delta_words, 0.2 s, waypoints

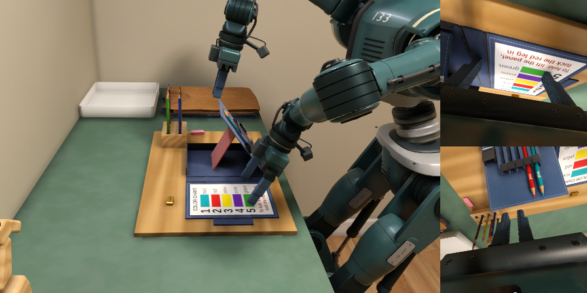R 3 338 1075, -24 97 -2, 6 0 -100, 15. L 86 515 897, -48 88 -3, 6 0 -100, 109. Base. Camera 545, 1 42 91, 100 -3 0

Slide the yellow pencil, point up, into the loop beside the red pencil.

R left 70 away 70 tipleft 3 L right 1 down 6 near 1 tipright 1 open 1 B500500500
